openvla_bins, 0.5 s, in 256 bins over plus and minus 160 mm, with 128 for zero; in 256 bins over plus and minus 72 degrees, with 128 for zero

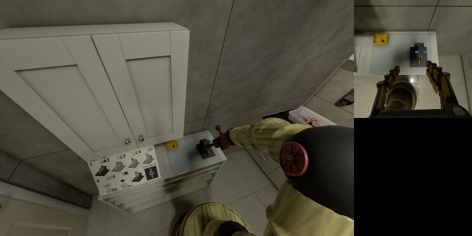R 244 189 822, -11 36 93, 95 -24 21, 81. Camera 966, 0 -71 -70

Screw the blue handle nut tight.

123 155 99 149 125 138 155
